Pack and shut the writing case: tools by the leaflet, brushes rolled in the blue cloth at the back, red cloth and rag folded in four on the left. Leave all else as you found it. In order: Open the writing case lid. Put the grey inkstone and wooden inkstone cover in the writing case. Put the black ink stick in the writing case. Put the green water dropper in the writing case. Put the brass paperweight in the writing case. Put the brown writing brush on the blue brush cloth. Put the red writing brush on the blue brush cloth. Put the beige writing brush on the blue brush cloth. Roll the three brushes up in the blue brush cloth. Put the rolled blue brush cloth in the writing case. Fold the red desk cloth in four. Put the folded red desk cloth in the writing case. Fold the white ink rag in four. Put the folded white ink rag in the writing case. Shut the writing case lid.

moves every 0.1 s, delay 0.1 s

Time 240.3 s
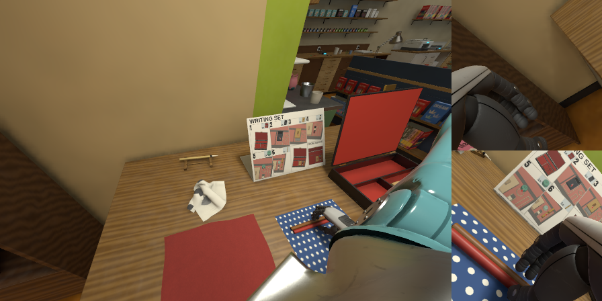C539 R584634317491594532473466590018t515530624i521564625m504564625e612534306 L376589249500600500547501412023t515472624i521434625m504434625e387534154 E464539

hold
hold
hold
R500497502
R500493504
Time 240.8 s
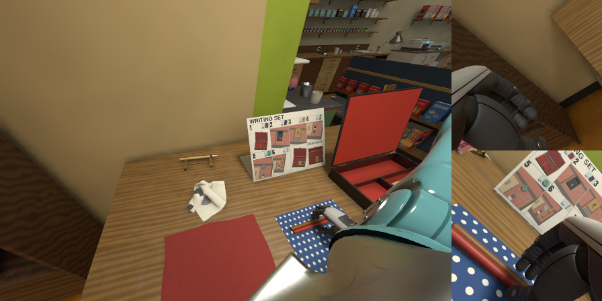C539 R584634317491594532473466590019t515530624i521564625m504564625e612534306 L376589249500600500547501412023t515472624i521434625m504434625e387534154 E464539

R500491505
R501491505
R500492505
R500492505
R500495503
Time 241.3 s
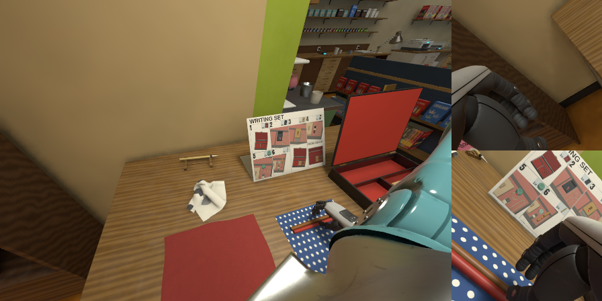C539 R584629319491594532473467590019t515530624i521564625m504564625e612528306 L376589249500600500547501412023t515472624i521434625m504434625e387534154 E464539

hold
hold
hold
hold
hold
